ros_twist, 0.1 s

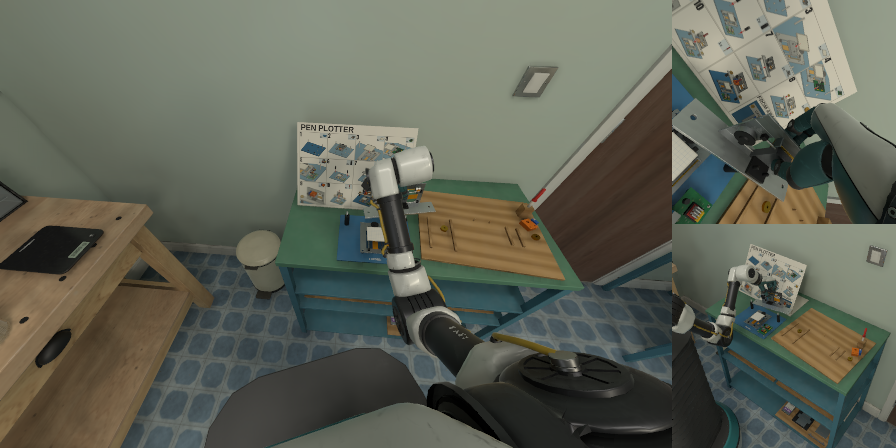R 536 -355 182, -1 -36 -93, 99 -16 5, 6, tips 15 36 124, 23 57 125, 6 57 125, -10 43 56, -22 42 51. Base. Head -15 48. Camera 84 -20 655, 62 -17 -76, -26 -97 1

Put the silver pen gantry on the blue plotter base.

twist: {linear: {x: 0.000, y: 0.000, z: 0.000}, angular: {x: 0.00, y: 0.00, z: 0.00}}
gripper: {position: 0.000}
thumb: {thumb_x: 0.000, thumb_y: 0.000, thumb_z: 0.000}
index: {index_x: 0.000, index_y: 0.000, index_z: 0.000}
middle: {middle_x: 0.000, middle_y: 0.000, middle_z: 0.000}
ring: {ring_x: 0.000, ring_y: 0.000, ring_z: 0.000}
little: {little_x: 0.000, little_y: 0.000, little_z: 0.000}
cmd_vel: {linear: {x: 0.130, y: 0.197}, angular: {z: -0.22}}
head: {pan: 0.00, tilt: 0.00}
